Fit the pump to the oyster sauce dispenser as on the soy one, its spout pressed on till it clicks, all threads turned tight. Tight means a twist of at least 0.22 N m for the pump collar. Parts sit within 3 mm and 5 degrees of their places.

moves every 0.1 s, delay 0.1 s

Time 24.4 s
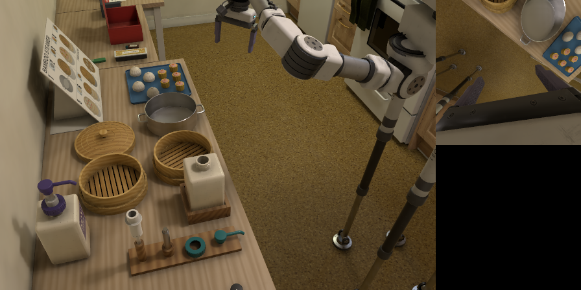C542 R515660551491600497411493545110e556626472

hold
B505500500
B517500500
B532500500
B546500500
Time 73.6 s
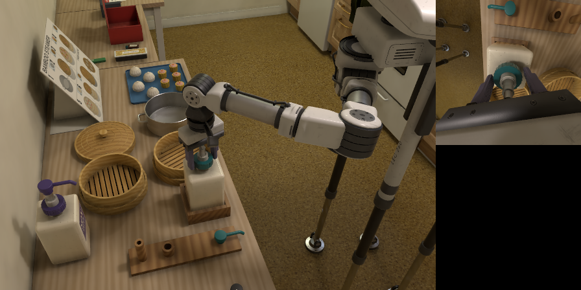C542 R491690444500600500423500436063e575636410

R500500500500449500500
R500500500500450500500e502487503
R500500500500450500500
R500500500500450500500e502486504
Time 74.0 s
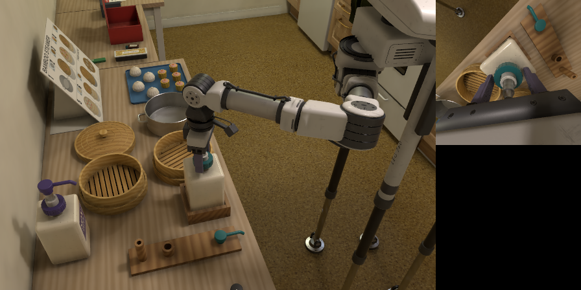C542 R491690444500600500488500401063e575632411

R500500500500461501500
R500500500500481500500
hold
hold
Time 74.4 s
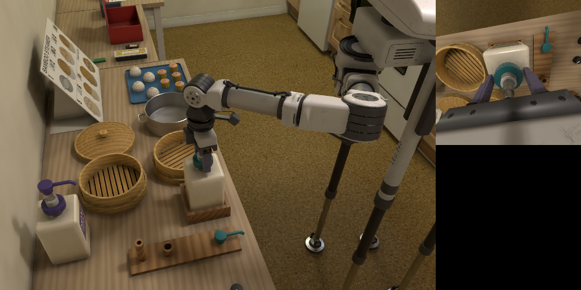C542 R491690444500600500533500405063e576627413

R500499500500501500485
R500499500
hold
hold
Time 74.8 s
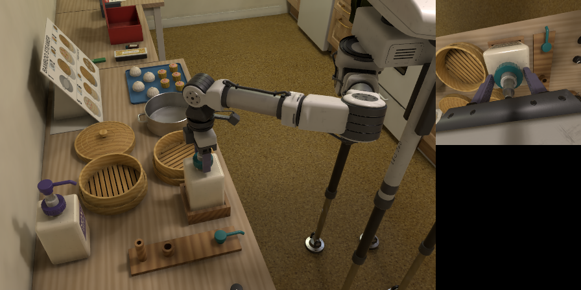C542 R491690444500600500532500405063e576627413

hold
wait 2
R500500500500500500495
R500500500500511500500
R500500500500532500500e500508497
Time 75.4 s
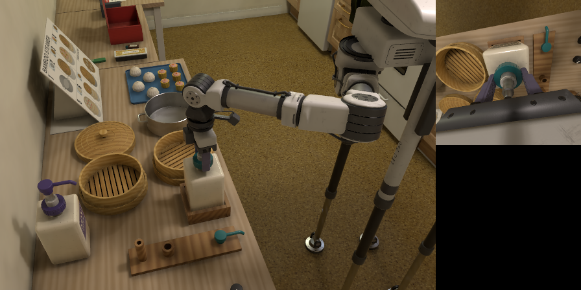C542 R491690444500600500532500405053e576628413

R500501500500547500500
R500501500500552500500e499513496
R500501500500553500500
R500501500500553500500e500511497
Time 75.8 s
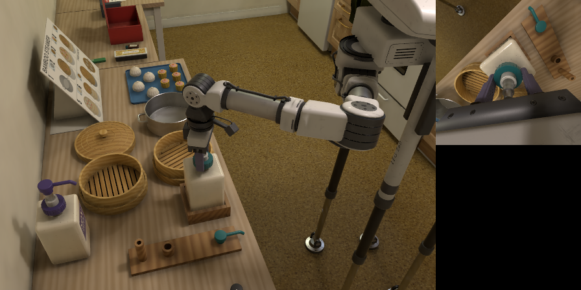C542 R491690445500600500472500404053e575632411

R500501500500552500500
R500501499500552500500e499511498
R500501499500552500500
R499501499500553500500e499510498
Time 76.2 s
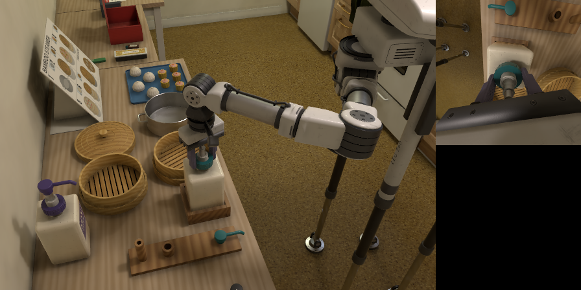C542 R491690445500600500412500452053e575637410

R499501499500553500500
R499501499500552500500e499507499
R499501499500552500500
R499501499500552500500
